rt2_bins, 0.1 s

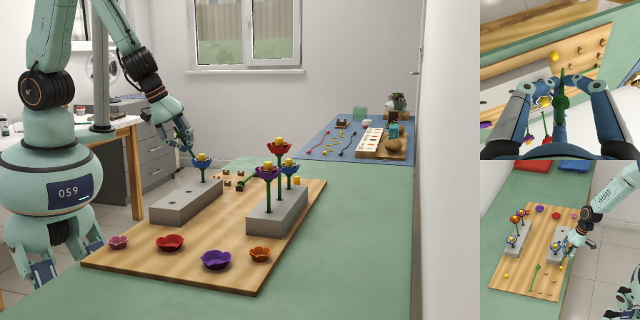R 365 192 140, 24 36 -90, 31 85 42, 5, tips 0 -8 146, 12 7 145, -8 3 145. Base. Camera 1316 -598 406, -67 70 -25, 73 68 -3

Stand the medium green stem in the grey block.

0 129 117 131 118 116 133 255 128 128 128 128 128 128 128 128 128 128 128 128
